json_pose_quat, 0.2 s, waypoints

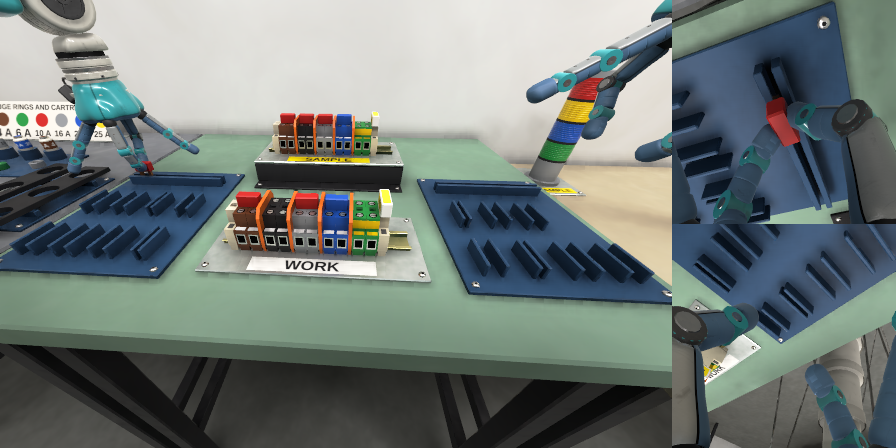R 427 -222 139, -2 24 -97, -100 -5 0, 46, tips 0 -30 123, 92 0 112, 0 30 123, -96 0 109. L 531 409 40, 3 -5 -100, 87 50 0, 7, tips 0 10 122, 93 0 111, 0 -10 122, -89 0 114. Base. Head 7 36. Camera 164 11 207, 80 10 -59, 13 -99 0
{"right": {"position": [0.427, -0.222, 0.139], "rotation": [0.083, -0.719, 0.684, 0.090], "gripper": 0.046, "thumb": [0.000, -0.030, 0.123], "index": [0.092, 0.000, 0.112], "middle": [0.000, 0.030, 0.123], "ring": [-0.096, 0.000, 0.109]}, "left": {"position": [0.531, 0.409, 0.040], "rotation": [0.023, 0.499, 0.866, -0.014], "gripper": 0.007, "thumb": [0.000, 0.010, 0.122], "index": [0.093, 0.000, 0.111], "middle": [0.000, -0.010, 0.122], "ring": [-0.089, 0.000, 0.114]}, "base": [0.000, 0.000, 0.000], "head": [0.130, 0.628]}

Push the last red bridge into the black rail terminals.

{"right": {"rotation": [0.084, -0.717, 0.686, 0.089], "gripper": 0.045, "index": [0.096, 0.000, 0.108]}, "left": {"position": [0.531, 0.409, 0.064], "rotation": [0.024, 0.498, 0.867, -0.017], "gripper": 0.000, "thumb": [0.000, -0.012, 0.105], "index": [0.088, 0.000, 0.115], "middle": [0.000, 0.023, 0.094], "ring": [-0.086, 0.000, 0.116]}}
